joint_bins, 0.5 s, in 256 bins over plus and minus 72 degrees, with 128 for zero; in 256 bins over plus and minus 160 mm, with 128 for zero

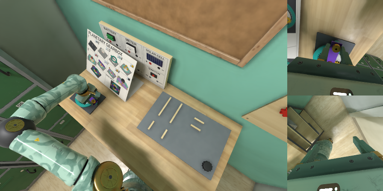R joints 108 66 -71 96 -145 146 152, 505 -404 187, 0 0 -100, 0 -100 0, 110. L joints 65 135 -88 98 135 -72 98, 124 681 61, -1 1 -100, -86 -52 0, 34. Torso joints 209. Camera 275 229 776, 18 41 -89, 88 -46 -4

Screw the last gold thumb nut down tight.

128 128 128 128 128 128 128 255 124 128 128 127 131 131 146 16 127
